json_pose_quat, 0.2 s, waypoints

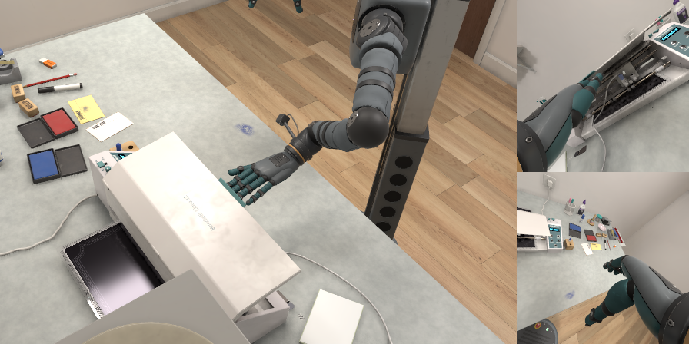R 318 60 443, 0 0 -100, 100 0 0, 96, tips 15 -12 123, 21 106 124, 4 106 125, -13 107 122, -28 104 102. L 308 410 126, 32 33 -89, -63 -63 -46, 28, tips 56 -104 75, 27 -141 100, 4 -152 104, -18 -144 98, -39 -121 88. Camera 211 1345 1162, 6 -70 -71, -99 -15 6
{"right": {"position": [0.318, 0.060, 0.443], "rotation": [0.001, -0.707, -0.707, 0.002], "gripper": 0.096, "thumb": [0.015, -0.012, 0.123], "index": [0.021, 0.106, 0.124], "middle": [0.004, 0.106, 0.125], "ring": [-0.013, 0.107, 0.122], "little": [-0.028, 0.104, 0.102]}, "left": {"position": [0.308, 0.410, 0.126], "rotation": [0.218, -0.899, 0.369, -0.088], "gripper": 0.028, "thumb": [0.056, -0.104, 0.075], "index": [0.027, -0.141, 0.100], "middle": [0.004, -0.152, 0.104], "ring": [-0.018, -0.144, 0.098], "little": [-0.039, -0.121, 0.088]}}

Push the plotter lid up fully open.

{"right": {"rotation": [0.001, -0.707, -0.707, 0.001]}, "left": {"position": [0.322, 0.423, 0.172], "rotation": [0.221, -0.898, 0.369, -0.090], "thumb": [0.056, -0.103, 0.075], "index": [0.027, -0.144, 0.097], "middle": [0.004, -0.155, 0.099], "ring": [-0.018, -0.145, 0.097], "little": [-0.040, -0.123, 0.085]}}
